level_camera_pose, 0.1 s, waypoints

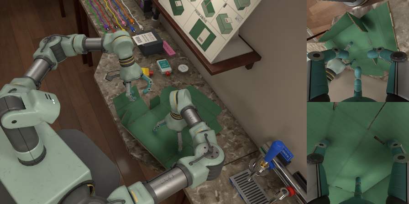R 158 1061 690, 0 100 1, -70 1 -72, 142, tips 0 -82 146, 73 43 145, -71 43 146. L -2 930 790, 29 90 -32, -62 44 65, 48, tips 0 32 132, 27 -16 132, -28 -16 132. Base. Camera 1075, 5 77 63, 100 -7 0
R539765422500600501430501428142t500500500i500500500m500500500 L500733448529590468438544565048t500500500i500500500m500500500 B500500500

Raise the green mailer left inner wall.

R539769422500600500430500428139i490493501m509493501 L500732448529590468439543567056t500503505i508495510m493495510
